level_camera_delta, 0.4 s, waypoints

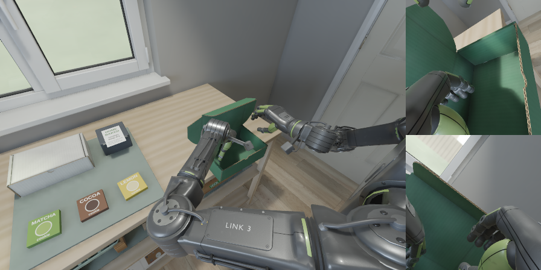R 215 442 546, -37 75 55, -42 -66 63, 32, tips 15 24 124, 21 70 125, 4 70 125, -13 70 122, -27 72 109. L 106 568 525, -5 100 8, -48 4 -88, 90, tips 15 6 124, 21 -100 125, 4 -99 126, -13 -99 122, -27 -96 106. Base. Camera 1425, 1 68 73, 100 -2 0

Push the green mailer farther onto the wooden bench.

R492558442462500474500t500500500m500500500r500501500l499499500 L453445400494446492506t500507499i500494499m500492500r500492500l499492496 B500500500
